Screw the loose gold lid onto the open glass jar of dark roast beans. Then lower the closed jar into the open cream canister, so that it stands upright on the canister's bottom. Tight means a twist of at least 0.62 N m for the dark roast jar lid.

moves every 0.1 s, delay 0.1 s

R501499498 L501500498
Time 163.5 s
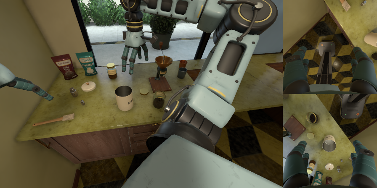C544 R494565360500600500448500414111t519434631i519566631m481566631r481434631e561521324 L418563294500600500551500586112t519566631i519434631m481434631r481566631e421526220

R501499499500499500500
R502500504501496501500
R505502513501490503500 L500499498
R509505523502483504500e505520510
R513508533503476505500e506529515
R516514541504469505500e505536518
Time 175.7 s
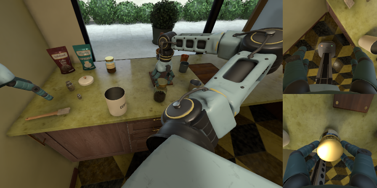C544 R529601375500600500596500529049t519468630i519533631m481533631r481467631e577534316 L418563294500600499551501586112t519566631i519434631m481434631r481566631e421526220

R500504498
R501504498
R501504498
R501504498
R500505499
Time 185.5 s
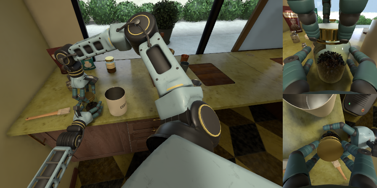C544 R430606351500600500483500401049t519468630i519533631m481533631r481467631e502530337 L429625351502517599600500498091t519554631i519446631m481446631r481554631e432599221

Ri503452476m503452476r503547476 Lt500495500i500504500m500504500r500496500
Ri503452476m503452476r503547476 Lt500495500i500504500m500504500r500496500
Ri503452476m503452476r503547476 Lt500495500i500504500m500504500r500496500
Ri503452476m503452476r503547476 Lt500499500i500504500m500504500r500496500
Ri503452476m503452476r503547476 Li500504500m500504500r500496500
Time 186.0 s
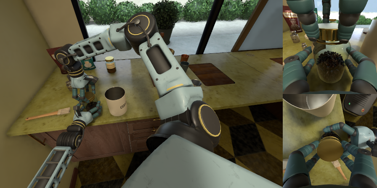C544 R429606351500600500483500401049t519468630i519533631m481533631r481467631e502530337 L429625351502517598600500498079t519548631i519453631m481453631r481548631e432600221

Ri503452476m503452476r503547476 Li500504500m500504500r500496500
Ri503452476m503452476r503547476 Li500504500m500504500r500501500
Ri503452476m503452476r503547476 Li500504500m500504500
Ri503452476m503452476r503547476 Li500504500m500504500
Ri504452476m503452476r504547476 Li500504500m500504500
Ri504452476m504452476r504547476 Li500499500m500504500
Rt498529491i504452476m504452476r504547476 Lt500489500i500514499m500514499r500485500
Ri504452476m504452476r504547476 Lt500475498i500534493m500533493r500464495
Ri504452476m504452476r504547476 Lt500463493i500551482m500550482r500447485
Ri504452476m504452476r504547476 Lt500463493i500551481m500551481r500447485
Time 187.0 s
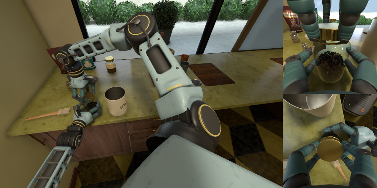C544 R430606351500600500483500401049t518468630i519533631m481533631r481467631e502530337 L429625351502517598600500498070t519545631i519459631m481459631r481545631e432600221

Ri504452476m504452476r504547476 Li500551481r500448485
Ri504452476m504452476r504547476
Ri504452476m504452476r504547476
Ri504452476m504452476r504547476
Ri504452476m504452475r504547476
Ri504452476m504452475r504547476
Ri504452476m504452475r504547476
Ri504452476m504452475r504547476
Ri504452476m504452475r504547476
Ri504452476m504452475r504547476
Ri504452476m504452475r504547476
R501501499500502500500i504452476m504452475r504547476
R501501499500509500500i504452476m504452475r504547476
R501501499500516500500i504452476m503452475r504547476
R501501499500522499500i504452476m503452475r504547476
R501501499500523499500i503452476m503452475r504547476
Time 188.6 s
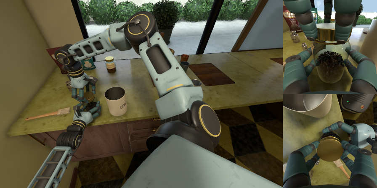C544 R429606351500600500469499405049t518468630i519533631m481533631r481467631e502529336 L429625351502517598600500498070t519545631i519459631m481459631r481545631e432599221

R501501499500524499500i503452476m503452475r504547476
R501501499500524500500i503452476m503452475r503547476
R502500499500524500500i503452476m503452475r503547476
R502500499500524499500i503452476m503452475r503547476
R501501499500522499500i503452476m503452476r503547476
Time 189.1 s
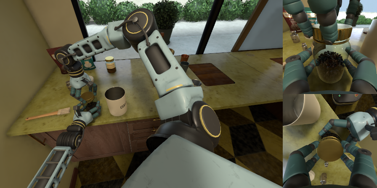C544 R430606351500600500439499420049t518468630i519533631m481533631r481467631e501527335 L429625351502517598600500498070t519545631i519459631m481459631r481545631e432600221

R501501499500520499500i503452476m503452476r503547476
R501500499500519500500i503452476m503452476r503547476
R502500500500519500500i503452476m503452475r503547476
R502500499500519499500i503452476m503452476r503547476
R501501499500518499500i503452476m503452475r503547476
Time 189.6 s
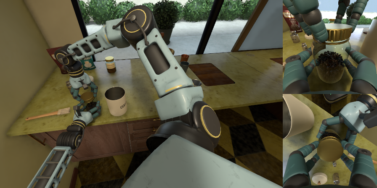C544 R430606351500600499420500440049t518468630i519533631m481533631r481467631e500526334 L429625351502517598600500498070t519545631i519459631m481459631r481545631e432599221

R501501499501518499500i503452476m503452475r503547476
R501500499501518500500i503452476m503452475r503547476
R501500499500518500500i503452476m503452475r503547476
R501501500500519500500t500530491i503453476m503452475r503547476
R501501500500520500500i503453476m503452475r503547476
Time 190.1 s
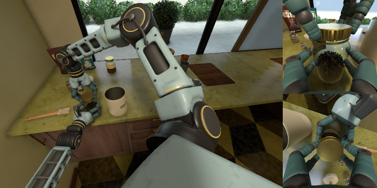C544 R430606351500600500408500460049t518467631i519533631m481533631r481468631e500525333 L430625350504518598600500496070t519544630i519458631m481459631r481544631e430598221

R500498499500496500500i503453476m503452475r503546476 L500499499500499500500
Ri503452476m503452476r503546477 Li500553480m500553480r500450486
Ri503452476m503453476r503546477
Ri503452476m503453476r503546476
Ri503452476m503453476r503546476
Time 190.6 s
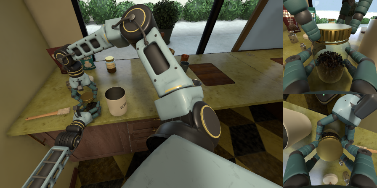C544 R430606351500600500410500456050t519467631i519533631m481533630r481468631e500526333 L430624350504518598600500496070t519544630i519458631m481459631r481544631e430598221

R501499498t499518496i502471491m502471491r502528491
Rt500502500i500497500m500497500r500503500
Rt500498500i500502500m500502500r500498500
Rt500496500i500504500m500504500r500496500
Rt500495500i500504500m500505500r500494500
Rt500495500i500504500m500504500r500494500
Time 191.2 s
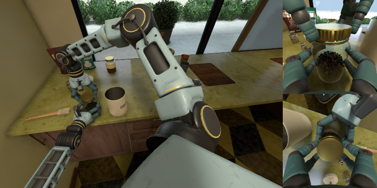C544 R430606351500600500410500457057t519463631i519537631m481537631r481464631e500526333 L430625350503518598600500497070t519544630i519458631m481459631r481544631e431598221

Rt500498500m500503500r500496500 L501499498
Ri500501500r500499500
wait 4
R501498498
R501496498
R501493498501500500500t500505500i500495500m500495500r500505500
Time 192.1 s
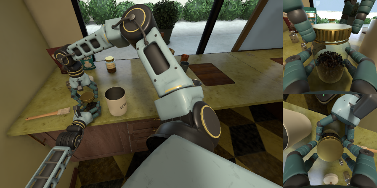C544 R430606351500600500410500457063t519460631i519540631m481540631r481460631e500525333 L430625350503518598600500497070t519544630i519458631m481459631r481544631e431599221

R500491499e502502502
R500492499t500505500i500495500m500495500r500505500e502504503
R501495499t500505500i500495500m500495500r500505500
Rt500505500i500500501m500495500r500505500
Rt499500500i500501500m500499500r500505500
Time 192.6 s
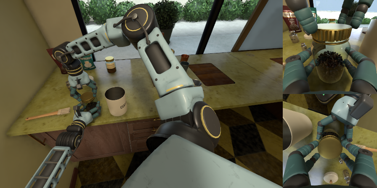C544 R430604351500600500410500457052t519466631i519535631m481535631r481466631e501526334 L430625350503518598600500497070t519544630i519458631m481459631r481544631e431599221

Rt500504499i500493499m500493499r500506499
Rt500505499i500488498m500491499r500508499
Rt500506499i500490499m500490499
Rt500506500i500491499m500491499r500508499
R500502499t500506500i500491499m500491499r500509499e500506503
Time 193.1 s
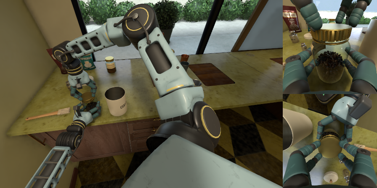C544 R430603351500600500410500457041t519472630i519529630m481529630r481472630e501526334 L430625350503518598600500497070t519544630i519458631m481459631r481544631e431599221

Rt500506500i500490499m500490499r500510499
Rt500507499i500489498m500489498r500511498
R501503499t500508498i500487497m500488497r500513497
Rt500509498i500486497m500486497r500514497
Ri500485496m500485496r500515496
Rt500511498i500483496m500483496r500517496
Rt500511497i500482495m500482495r500518495
Rt500512497i500480495m500481495r500519495 Lt500472496i500544487m500544487r500459491
Rt500513496i500479494m500479494r500521494 Lt500489500i500518498m500518498r500484499
Rt500514496i500478493m500478493r500522493 Lt500501500i500499500m500499500r500501500
Rt500515496i500476493m500477493r500523493 Lt500503500i500497500m500497500r500503500
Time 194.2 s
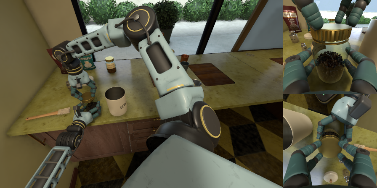C544 R430603351500600500410500457040t519472630i519529631m481528631r481472631e502527335 L429625350503518598600500497073t519546630i519456631m481457631r481546631e431598221

Rt499516496i500475492m500475492r500524492 Lt500505500i500495500m500495500r500505500
Rt499517495i500474491r500526491 Lt500511500i500488500m500487500r500512500
Ri500473491m500473491r500527491 Lr500510500
Rt499518494i500471490m500472490r500528490 Lt500505501i500492500m500492500r500505500
Rt499519494i500470489m500470489r500529489
Rt499520494i500469489m500469489r500531489
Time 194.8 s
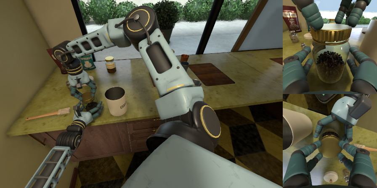C544 R430603351500600501410500457040t519472630i519529631m481528631r481472631e502527335 L429625350503518598600500497095t519556631i519445631m481445631r481555631e431598221

Ri500468488m500468488r500532488 Lt500499500
Rt499522493i500467487m500467487r500533487
R501502499i500466486m500466486r500534486 L501499498
R501494499t499523492i500464485m500465485r500535485 L501497490
R501482499t499524491i500463484m500464484r500536484 L500495480
R501465498t499525491i500462483m500463483r500537483e505493498 L499490466
R502449497i500461482m500461482r500538482e508493499 L499486454
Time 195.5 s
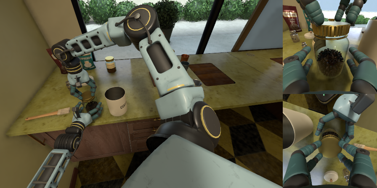C544 R430599351500600500410500457040t519473630i519529631m481528631r481472631e503525333 L430623345503518598600500497094t519555631i519445631m481445631r481555631e430604214

R503439496t499526490i500460482r500539482e507491497 L500484448
R503435498t499527490i500459481m500459481r500540481 L500484449
R506435499t499528489i500458480m500458480r500541480 L500487457
R511437500i500457479m500457479r500542479 L500491467
R526447501t499529488i500456478m500457478r500543478 L500494479
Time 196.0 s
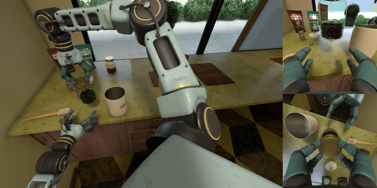C544 R432573351500600500410500457040t519473630i519529631m481528631r481472631e506519332 L429618327503518598600500497094t519555631i519445631m481445631r481555631e429613196

R542461503t499530487i500455476m500456476r500544476
R556478504t499531487m500455476
R562491505499500500500i500454475m500454475r500545475
R561499504
R556502503
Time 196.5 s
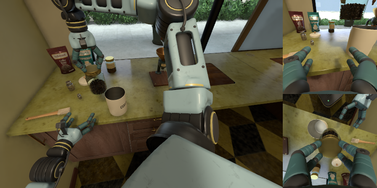C544 R452563353499600500410499457040t519473630i519529631m481528631r481473631e527517334 L429617324503518598600500497094t519555631i519445631m481445631r481555631e428613194

R544505501
R532507500
R519506499
hold
hold
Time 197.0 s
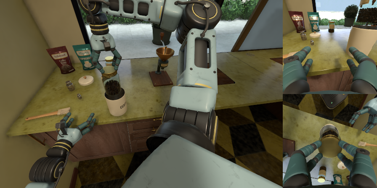C544 R465566354500600500410499457040t519473630i519529631m481528631r481473631e539523336 L429617324503518598600500497094t519555631i519445631m481445631r481555631e427613193

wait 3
L501499498
L501499497
hold
L501499497
hold
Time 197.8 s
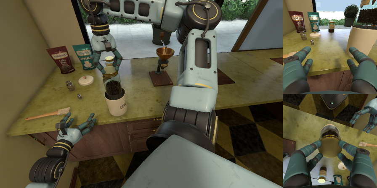C544 R465566354500600500410500457040t519473630i519529631m481528631r481473631e539523336 L429617324503518598600500497094t519555631i519445631m481445631r481555631e428614193

hold
hold
R501509498
R501520498
R501533498
R501540498e503517509
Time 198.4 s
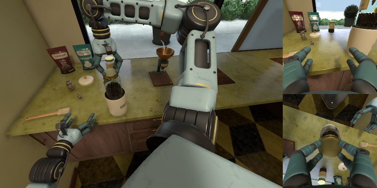C544 R465572354500600500410500457040t519473630i519529631m481528631r481473631e540524337 L429617324503518598600500497094t519555631i519445631m481445631r481555631e428614193

R501544498
R501546498
R500545498
R500544497
R501537497
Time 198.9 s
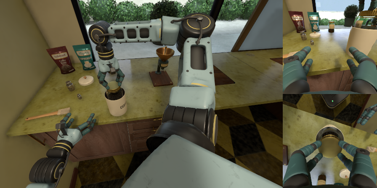C544 R465592354500600500410500457040t519473630i519529631m481528631r481473631e540531340 L429617324503518598600500497094t519555631i519445631m481445631r481555631e428614193

R501529498
R501517498
hold
hold
hold
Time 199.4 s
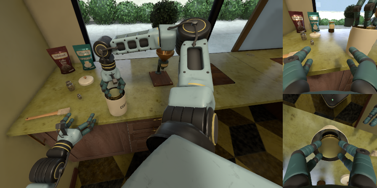C544 R465600354500600500410500457040t519473630i519529631m481528631r481473631e540533341 L429617324503518598600500497094t519555631i519445631m481445631r481555631e428614193

hold
R501499499
R501501499501500500500
R501503499
R501503498
R501503498
R500503498
